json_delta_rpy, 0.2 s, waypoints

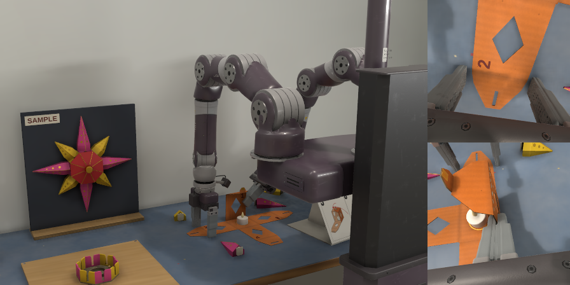R 450 21 54, 1 77 -64, 100 0 2, 1. L 412 202 13, 0 3 -100, -100 0 0, 88. Base. Camera -966 950 655, 85 -48 -23, -50 -87 0

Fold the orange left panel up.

{"right": {"position": {"x": -0.1, "y": -0.7, "z": -1.9}, "rotation": {"roll": 0.2, "pitch": 0.4, "yaw": 0.1}, "grip": 0.04}, "left": {"position": {"x": -0.1, "y": 0.2, "z": -0.6}, "rotation": {"roll": -0.7, "pitch": -0.2, "yaw": -0.1}}, "base": {"forward": 0.6, "left": 0.0, "turn_left": 0.0}}
